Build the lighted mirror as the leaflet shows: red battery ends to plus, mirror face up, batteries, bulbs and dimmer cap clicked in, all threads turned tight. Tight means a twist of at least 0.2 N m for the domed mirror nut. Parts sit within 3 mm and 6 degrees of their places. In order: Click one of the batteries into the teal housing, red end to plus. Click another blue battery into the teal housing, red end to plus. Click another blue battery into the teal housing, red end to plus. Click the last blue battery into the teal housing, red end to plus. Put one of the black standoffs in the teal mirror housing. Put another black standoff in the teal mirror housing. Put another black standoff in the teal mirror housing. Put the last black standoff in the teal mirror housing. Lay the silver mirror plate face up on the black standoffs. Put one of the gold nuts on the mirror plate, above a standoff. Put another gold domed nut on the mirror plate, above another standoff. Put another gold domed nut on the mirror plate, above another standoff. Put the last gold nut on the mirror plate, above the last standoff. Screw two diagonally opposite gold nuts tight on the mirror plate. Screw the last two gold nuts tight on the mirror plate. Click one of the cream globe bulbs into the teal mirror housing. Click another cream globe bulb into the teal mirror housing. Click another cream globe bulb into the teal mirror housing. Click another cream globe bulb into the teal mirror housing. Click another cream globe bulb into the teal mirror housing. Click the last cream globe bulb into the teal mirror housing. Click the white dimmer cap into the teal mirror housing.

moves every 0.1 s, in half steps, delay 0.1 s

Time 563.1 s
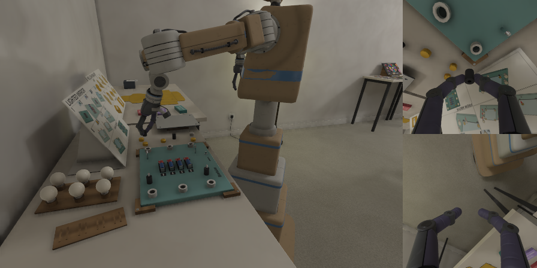C523 R558564593500600500433500425029t500477646i500523647e601477619 L443582440466593515459500409011t500513646i500486646e482503377

L526498426
L517498451500500500500
L510498474
hold
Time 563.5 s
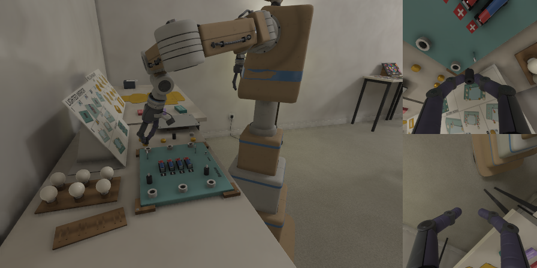C523 R558564593500600500433500425029t500477646i500523647e601477619 L448582427466593515459500409011t500513646i500486646e490501367

hold
hold
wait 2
L500498500
hold
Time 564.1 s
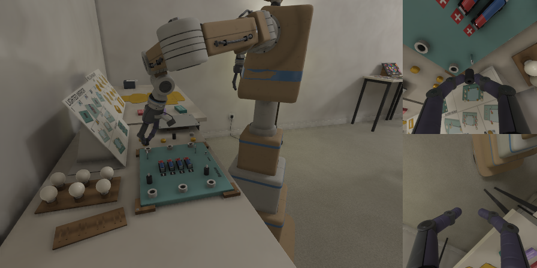C523 R558564593500600500433500425029t500477646i500523647e601477619 L448582426466593515459500409011t500513646i500486646e490501367

hold
hold
L503502493
L504506487
L505512489
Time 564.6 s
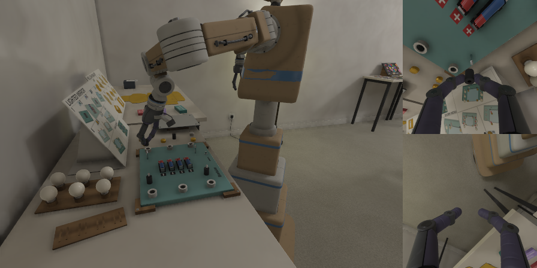C523 R558564593500600500433500425029t500477646i500523647e601477619 L448583425466593515459500409011t500513646i500486646e491501366

L503516495
L502516500
L502514500
L500510500
